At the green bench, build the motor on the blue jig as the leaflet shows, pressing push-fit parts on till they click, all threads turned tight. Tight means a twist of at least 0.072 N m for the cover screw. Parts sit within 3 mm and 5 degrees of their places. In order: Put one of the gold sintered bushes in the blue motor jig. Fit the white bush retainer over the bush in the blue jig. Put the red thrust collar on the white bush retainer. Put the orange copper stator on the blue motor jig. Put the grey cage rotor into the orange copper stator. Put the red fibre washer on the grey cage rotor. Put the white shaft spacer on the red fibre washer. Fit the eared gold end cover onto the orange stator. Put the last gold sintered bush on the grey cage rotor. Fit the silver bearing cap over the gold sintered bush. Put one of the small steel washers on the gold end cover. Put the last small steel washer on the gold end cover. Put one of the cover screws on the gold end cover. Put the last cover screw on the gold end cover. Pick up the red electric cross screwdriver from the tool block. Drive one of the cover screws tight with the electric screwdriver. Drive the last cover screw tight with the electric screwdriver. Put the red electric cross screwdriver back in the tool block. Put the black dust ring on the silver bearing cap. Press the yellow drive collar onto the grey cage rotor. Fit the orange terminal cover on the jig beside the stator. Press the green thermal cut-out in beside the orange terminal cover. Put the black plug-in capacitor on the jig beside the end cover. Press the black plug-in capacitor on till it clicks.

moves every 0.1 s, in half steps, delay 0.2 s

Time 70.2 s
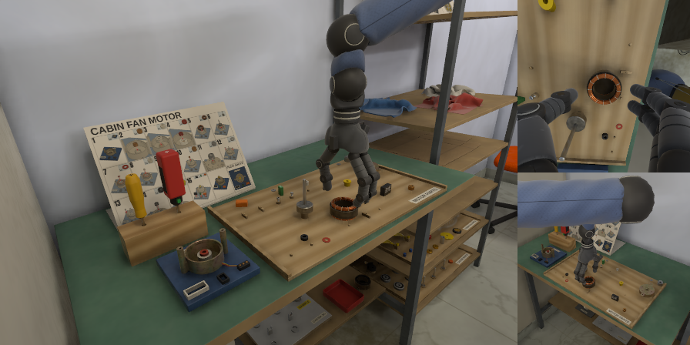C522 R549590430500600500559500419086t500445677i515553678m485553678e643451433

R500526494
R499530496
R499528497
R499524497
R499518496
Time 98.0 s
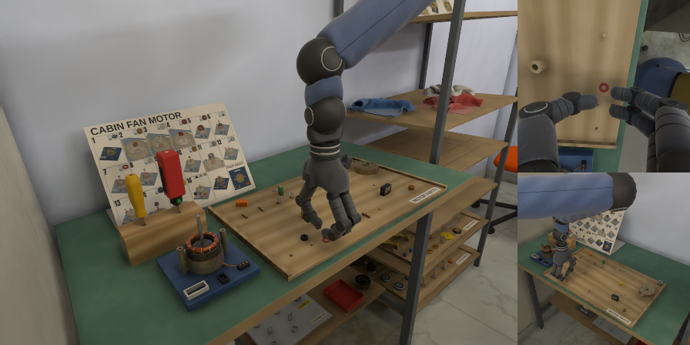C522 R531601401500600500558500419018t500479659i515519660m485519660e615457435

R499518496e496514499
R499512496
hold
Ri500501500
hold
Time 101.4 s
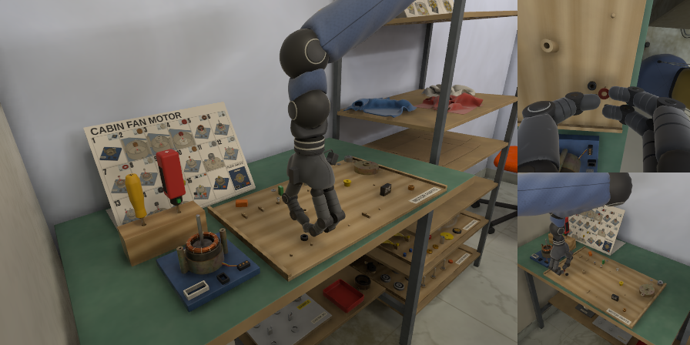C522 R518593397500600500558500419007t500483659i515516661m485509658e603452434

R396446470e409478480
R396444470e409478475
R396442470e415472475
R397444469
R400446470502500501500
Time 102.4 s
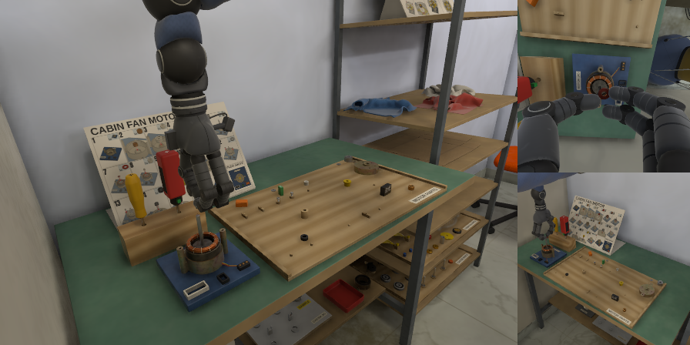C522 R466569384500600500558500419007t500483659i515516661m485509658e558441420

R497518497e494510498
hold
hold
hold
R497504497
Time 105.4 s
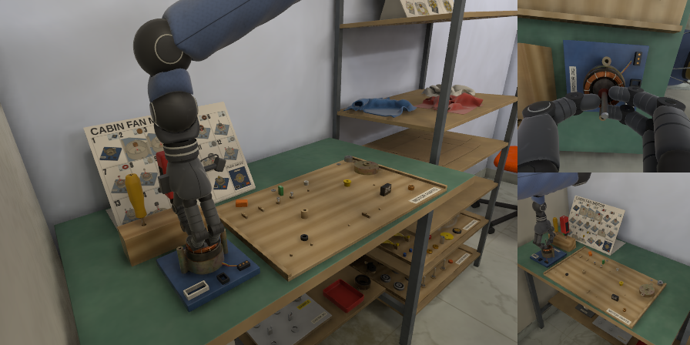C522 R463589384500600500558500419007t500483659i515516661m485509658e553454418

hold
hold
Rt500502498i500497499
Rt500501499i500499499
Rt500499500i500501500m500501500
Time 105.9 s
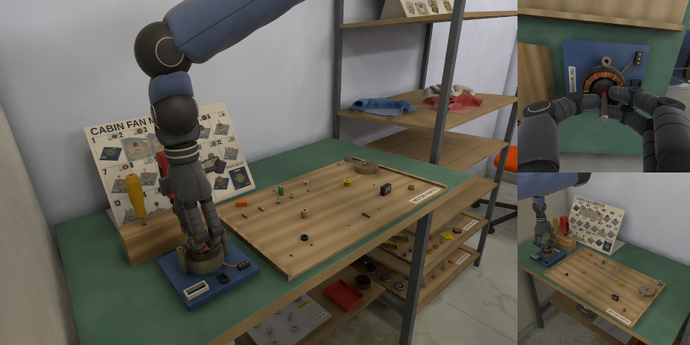C522 R463590383500600500558500419007t500483659i515516661m485509658e553455417

Rt500497500i500502500m500503500
Ri500503500
Rt500499500i500501500m500506501
Ri500499499m500505501
Rm500504501
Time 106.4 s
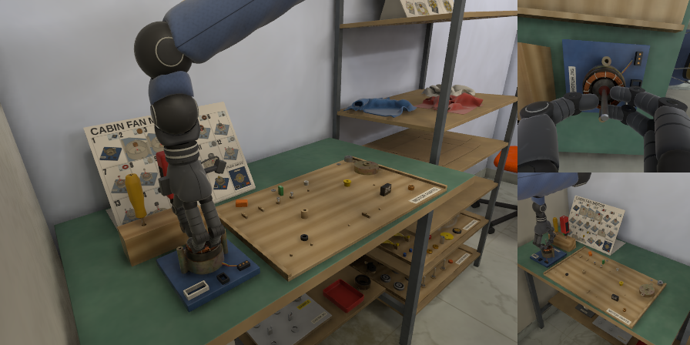C522 R463590384500600500558500419012t500481659i515519661m485512659e553455417

hold
Ri500499500m500502501
hold
R501494498
R501480498
R499462497
R499442496e505464504
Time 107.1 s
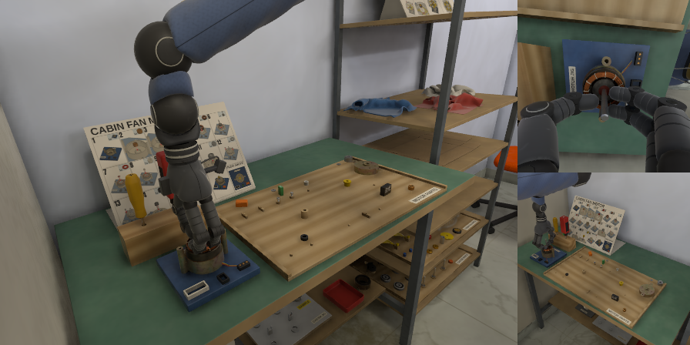C522 R463589384500600500558500419013t500481659i515517660m485517660e554454418

R501426496e509450505
R504408501e513440505
R507396511498504499500i500501500
R521400529498508499500
R535408551499510497500
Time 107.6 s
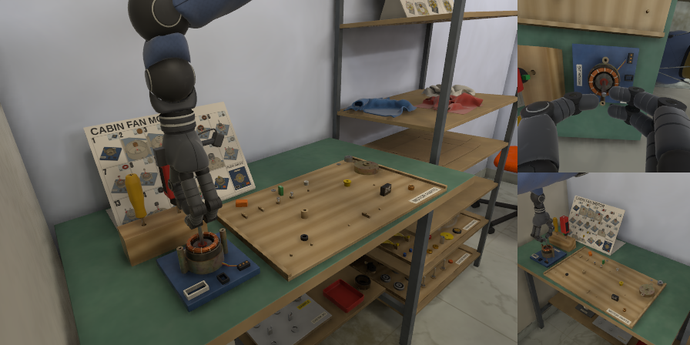C522 R464571384499600500558501419013t500481659i515517660m485517660e558439420

R550432572501510498500
R559456583500512500500e579474529
R566478592499512497500e578482526
R566490594499514497500
R566502592501516498500
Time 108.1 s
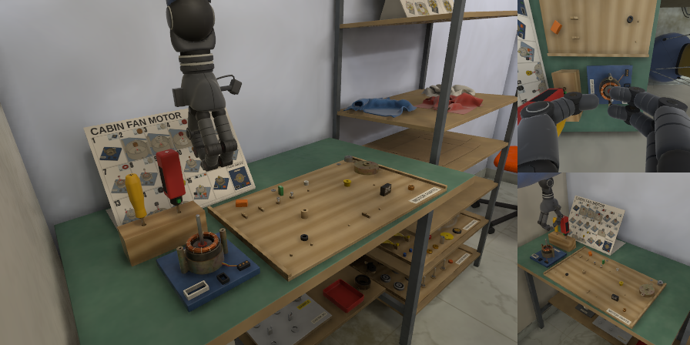C522 R476552402499600500550500413014t500481659i515518660m485517660e578429426

R566508592502514501500
R568514593500516500500
R566516592501516498500e563512514
R564518592503516499500e553512511
R562520591502516501500e558514511
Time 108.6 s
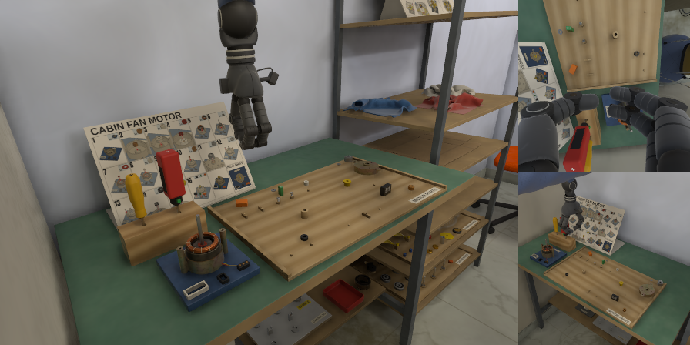C522 R495555428500600499537499407014t500481659i515518660m485517660e598431432

R565524590500516500500
R565528590500516500500
R563536589503514499500
R562544587503514499500
R558552581502514501500e528534504
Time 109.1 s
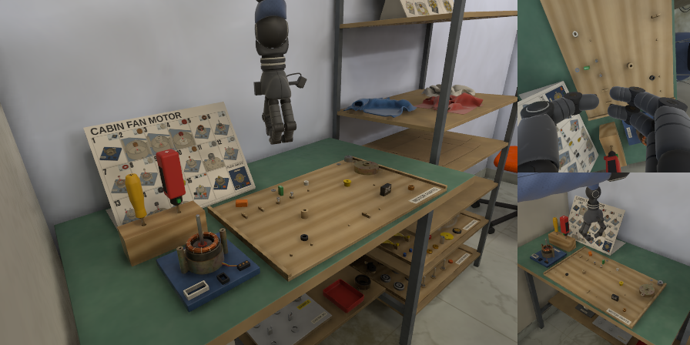C522 R512562453500600499523499403014t500481659i515518660m485517660e612436434

R554562575502514501500
R546574561503512499500
R535578549502510501500
R523578530502506501500
R513566516502504501500
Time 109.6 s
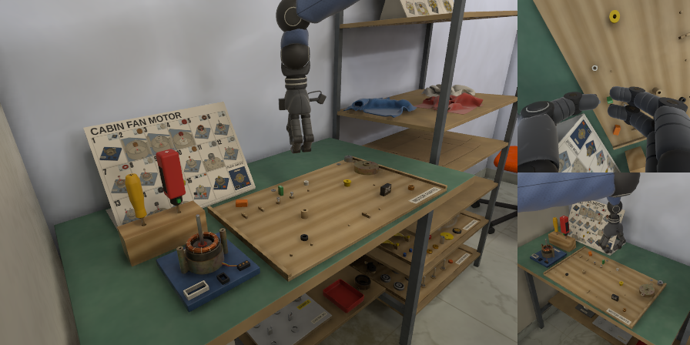C522 R527579474500600499511499401014t500481659i515518660m485517660e617447435

R503552503502504501500e484536498
R501538498
R499516497
hold
hold
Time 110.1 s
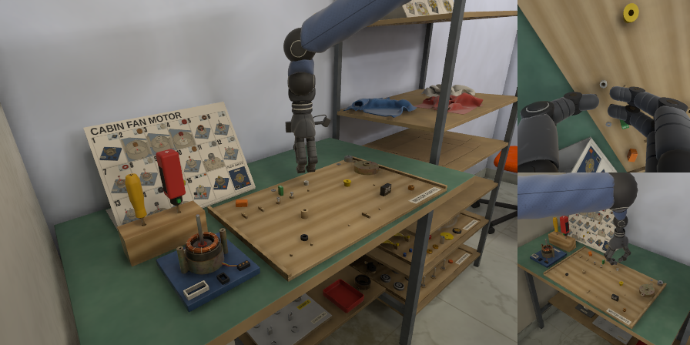C522 R530595478500600499508499400014t500481659i515518660m485517660e615455435

hold
R501508498503502499500
R501518498
R499526496502500501500
R499528497
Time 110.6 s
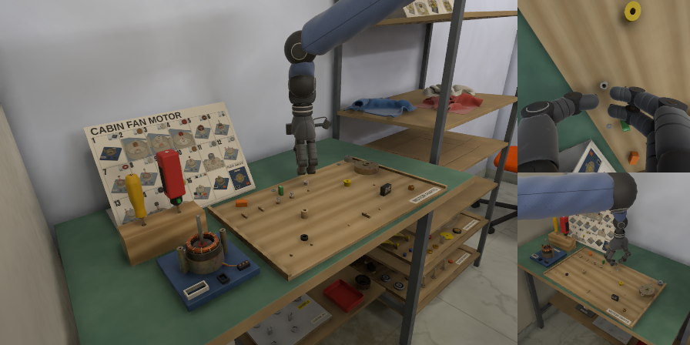C522 R530596478500600500507500400014t500481659i515518660m485517660e615456435

R501526496
R499524496
R499516497
R499508497
R499502496
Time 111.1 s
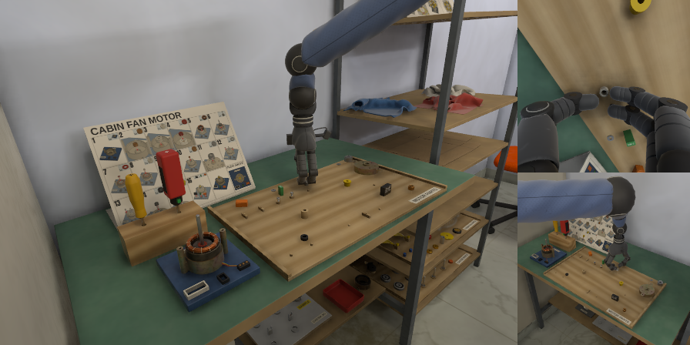C522 R530604478500600500507500400014t500481659i515518660m485517660e613461434

R499500496
hold
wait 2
R501496496t500502499i500498499m500498499
Rt500504500i500497500m500496500
R501496498t500505500i500495500m500495500
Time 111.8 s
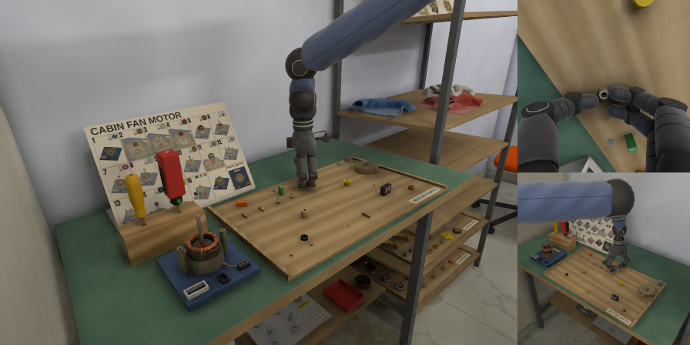C522 R530605478500600500507500400013t500482659i515518660m485517660e613462434

Rm500495500
Rt500504500i500495500m500495500
Rt500499500i500500499m500495500
Rt500500499i500499499m500500499
Rt500502498i500497498m500500499
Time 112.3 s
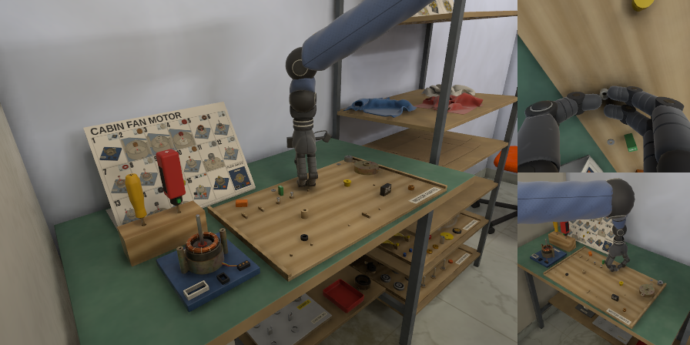C522 R530605478500600501507501400005t500485659i515515661m485510660e613461434

hold
hold
R499484496
R496470492
R486458480
R477454464
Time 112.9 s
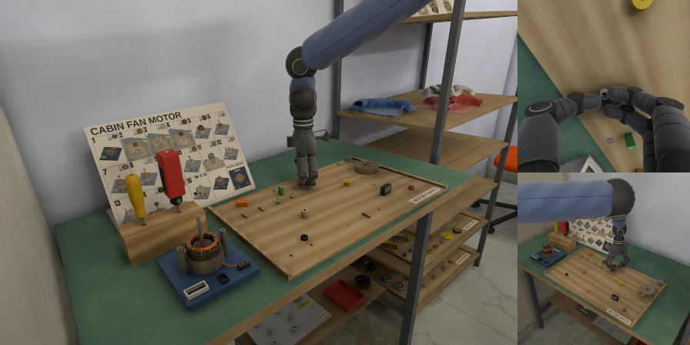C522 R530604478500600501507501400005t500485659i515515660m485510659e614461434

R464456446e483478500
R453460430e472482500
R440462419498500499500e462486499
R437466411
R436466408
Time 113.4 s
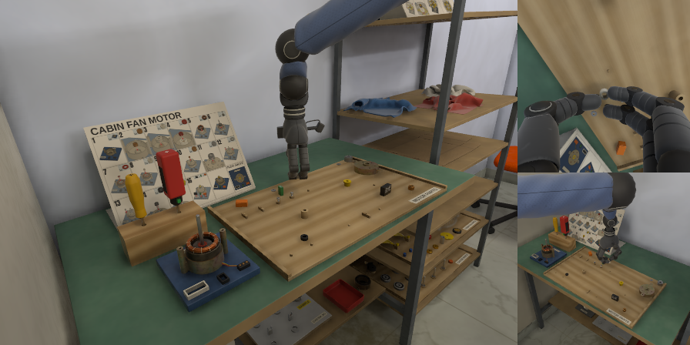C522 R519592463500600501507501400005t500485659i515515660m485510659e611453435

R439464410
R438464407
R437466409
R436464408
R435464410
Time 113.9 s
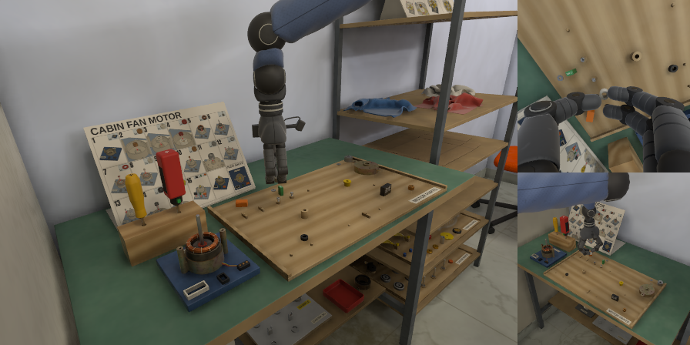C522 R502584439500600500507500400005t500485659i515515660m485510659e601451434

R436466408
R437466409
R439466410
R437464411
R436464408
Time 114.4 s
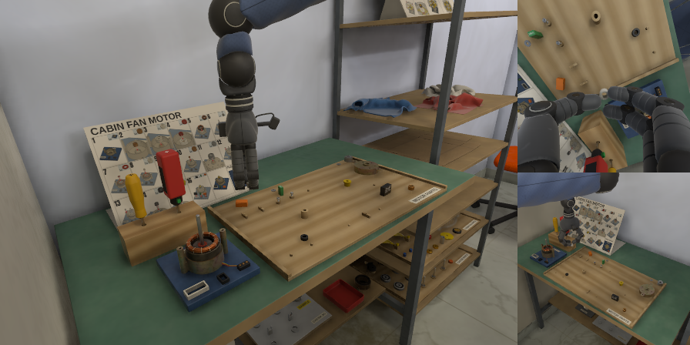C522 R485575415500600500507500400005t500485659i515515660m485510659e585450430

R437466409
R441470412
R446476421501500498500e414432462
R453490432e422434463
R461500443
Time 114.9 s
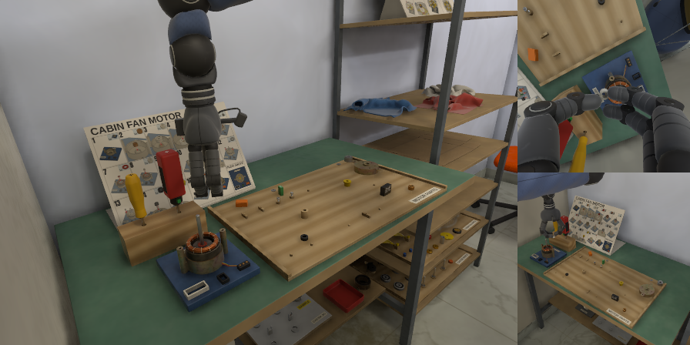C522 R469568392500600500507500400005t500485659i515515660m485510659e565443423

R480520463
R491522488
R499518497
hold
hold
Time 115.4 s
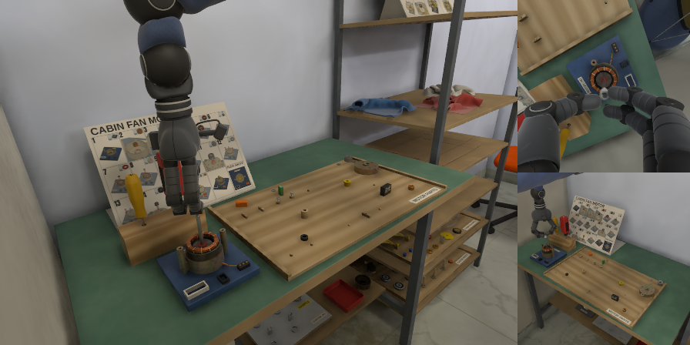C522 R463571385501600500507500400005t500485659i515515660m485510659e556443419

hold
hold
R499504497
R501508498
R501508496
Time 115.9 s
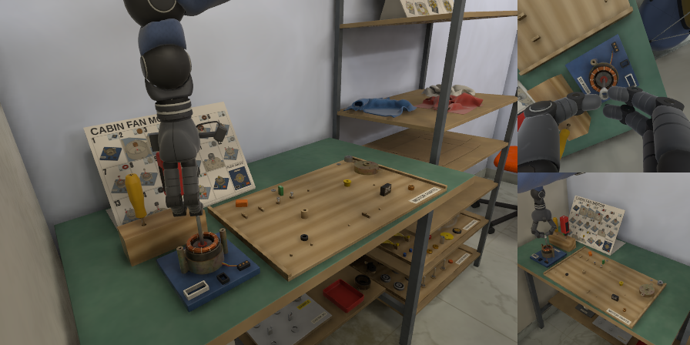C522 R463572385500600500507500400005t500485659i515515660m485510659e556443419

R499506496499500502500
R499504496
R499502497
R499502497
hold
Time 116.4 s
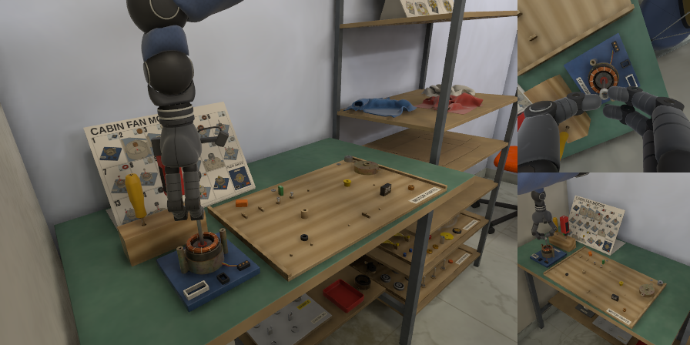C522 R463574385499600500507500400005t500485659i515515660m485510659e557445419

R499502496
hold
hold
R501498498
hold
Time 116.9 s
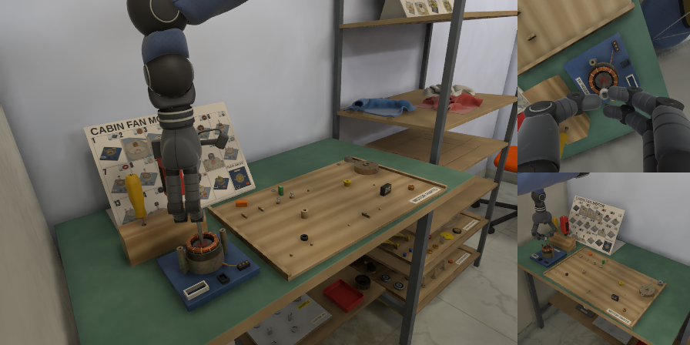C522 R463575385500600500507500400005t500485659i515515660m485510659e556446419

hold
R499504497
R499512497501500498500
R499520496
R499524496
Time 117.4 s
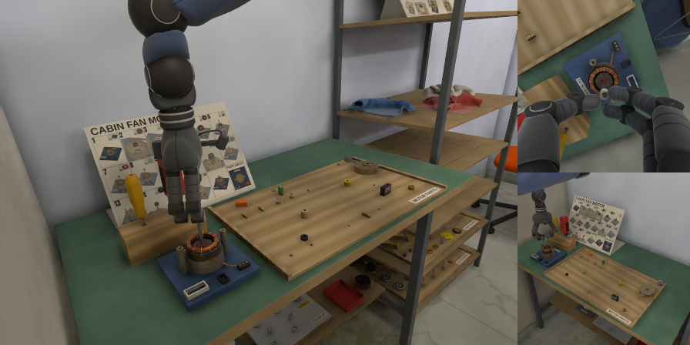C522 R463576385500600500507500400005t500485659i515515660m485510659e556447419

R501528498
R501530498
R501532496
R499530496
R499528496
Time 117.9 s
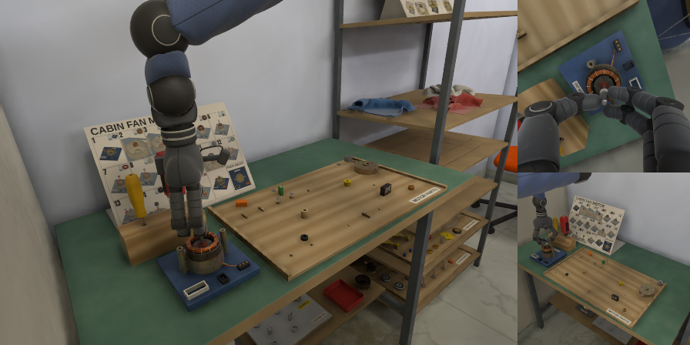C522 R463584385500600500507500400005t500485659i515515660m485510659e555452418

R499522496
R499516497e499506497
R499510497e497502497
Re498506499
hold
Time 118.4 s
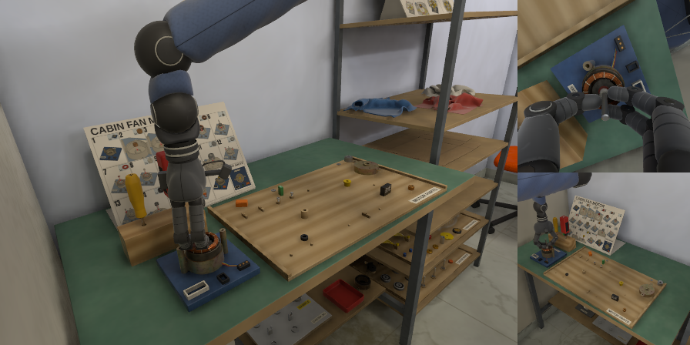C522 R463590385500600500507500400005t500485659i515515660m485510659e554455418

hold
hold
R501500498i500498499
Rt500501500i500499500
Rt500499500i500501500
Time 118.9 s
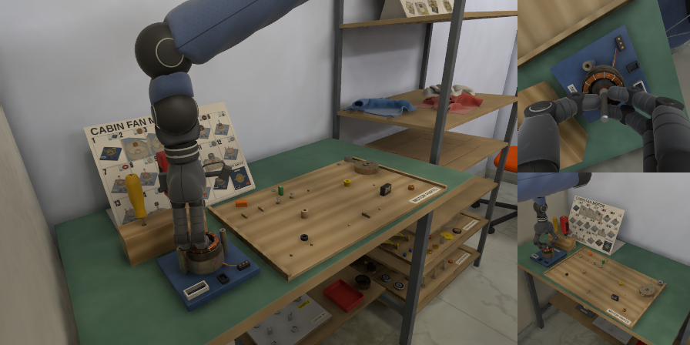C522 R463590385500600500507500400005t500485659i515515660m485510659e554456418

Rt500498500i500502500m500502500
Rt500497500i500503500m500503500
Rt500498500i500501500m500505500
Rm500505501
hold
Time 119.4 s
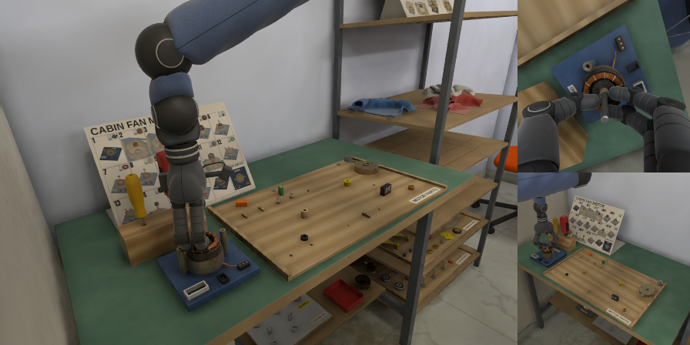C522 R463590385500600500507500400010t500482659i515517660m485512659e554456418

hold
hold
R499480496
R499460496
R499440497
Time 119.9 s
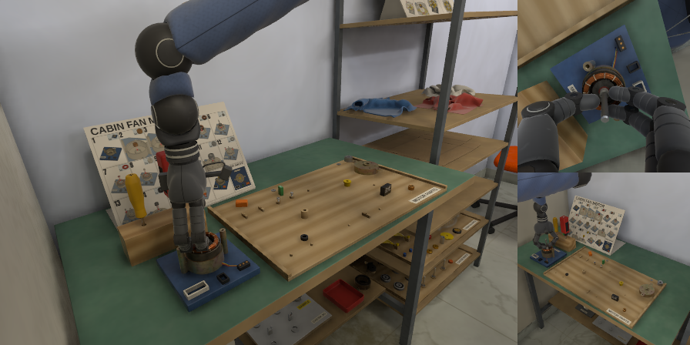C522 R463589385500600500507500400011t500482659i515517660m485516660e554455418

R504428499t500496500i500503500m500504500
R518416515500508500500t500488501i500512500m500513500
R538418535500516500500t500481502i500520503m500520503e551450523
R560442556500522500500t500482509i500525516m500525516e572460531
R576468571499526497500t500476516i500524516m500524517
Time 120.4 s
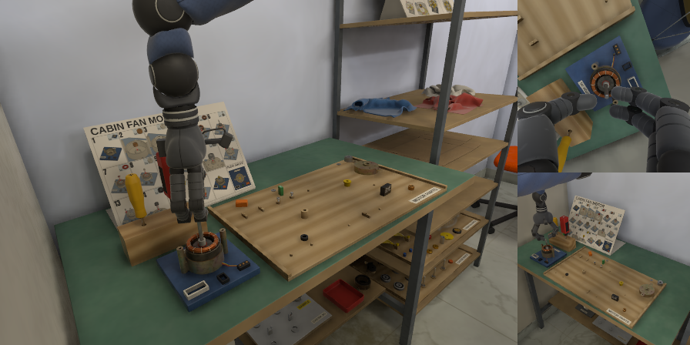C522 R467570388499600500501500400033t500472660i515527661m485527661e562443422

R586488578499530497500i500516511m500516512
R586498580500532500500i500508504m500508504
R584508578500534500500e598510529
R584510578501538498500e590508522
R585512576501540498500t500499500
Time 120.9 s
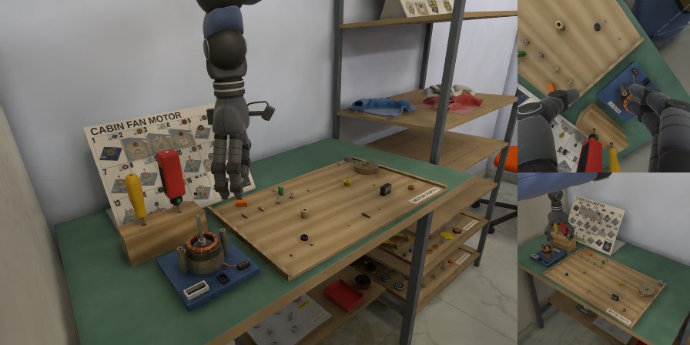C522 R489567409499600500474500403082t500447677i515552678m485552678e588441431

R586514574501540498500m500501500
R586512578500542500500
R584514578500542500500e588516509
R586512580501542498500e579508505
R584510578501542498500
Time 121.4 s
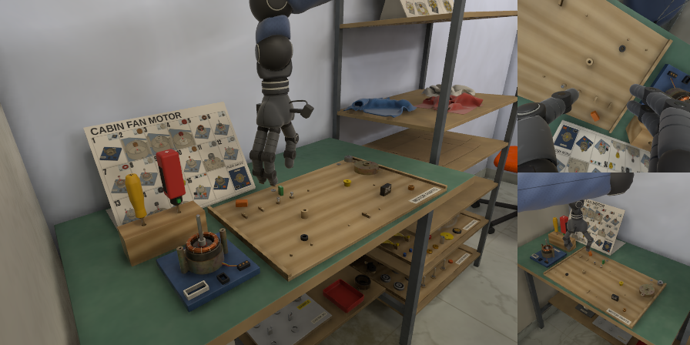C522 R513572431499600499439499421084t500446677i515552678m485552678e614445435

R584512578503544499500
R585516576503544499500
R584510578502544501500
R584512578500542500500e566510494
R585512576500540500500e556508493
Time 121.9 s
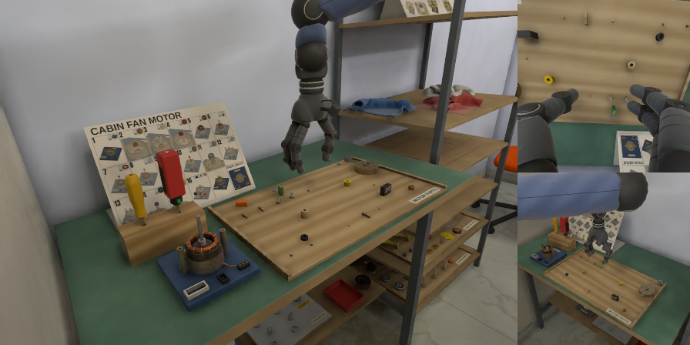C522 R536576453500600500413500452084t500446677i515552678m485552678e636449434

R583510577503540499500e553510494
R584510578503540499500
R585516576501536498500
R584508580500534500500
R586514578503532499500e532516493
